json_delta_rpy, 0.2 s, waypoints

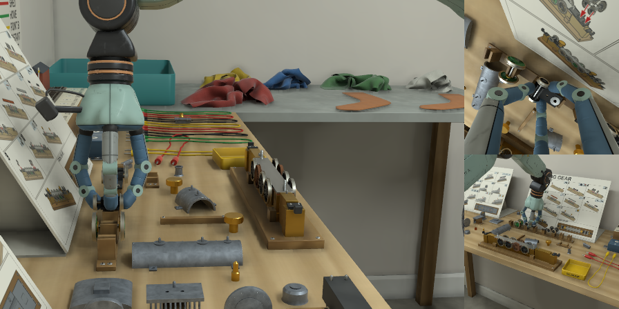R 586 240 42, -6 22 -97, 26 -94 -23, 25, tips 0 -21 146, 19 10 148, -17 9 147. Base. Camera 340 1053 304, 10 -97 -23, -99 -11 3

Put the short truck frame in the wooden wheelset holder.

{"arm": {"position": {"x": 0.0, "y": 0.1, "z": 0.2}, "rotation": {"roll": -0.2, "pitch": 0.3, "yaw": -0.4}, "grip": 0.16, "thumb": {"thumb_x": 0.0, "thumb_y": 0.0, "thumb_z": 1.0}, "index": {"index_x": -0.5, "index_y": 0.0, "index_z": -0.5}, "middle": {"middle_x": -0.1, "middle_y": 0.5, "middle_z": 0.1}}}
